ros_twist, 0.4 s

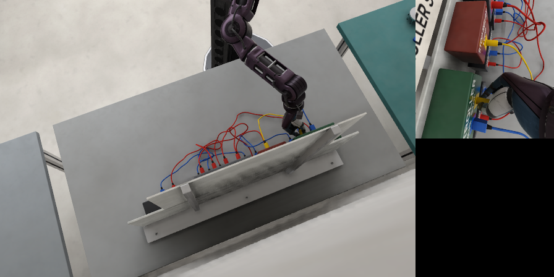R 444 -577 1006, 82 1 -57, -51 -42 -75, 0, tips 11 32 103, 13 52 105, 6 37 52, -9 36 47, -18 35 43. Base. Camera 338 -1034 2058, -16 26 -95, 88 48 -2

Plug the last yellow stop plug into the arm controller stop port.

twist: {linear: {x: -0.005, y: 0.007, z: 0.000}, angular: {x: -0.08, y: 0.01, z: 0.05}}
gripper: {position: 0.000}
thumb: {thumb_x: 0.000, thumb_y: 0.000, thumb_z: 0.000}
index: {index_x: 0.000, index_y: 0.000, index_z: 0.000}
middle: {middle_x: 0.000, middle_y: 0.000, middle_z: 0.000}
ring: {ring_x: 0.000, ring_y: 0.000, ring_z: 0.000}
little: {little_x: 0.000, little_y: 0.000, little_z: 0.000}
cmd_vel: {linear: {x: 0.000, y: 0.000}, angular: {z: 0.000}}
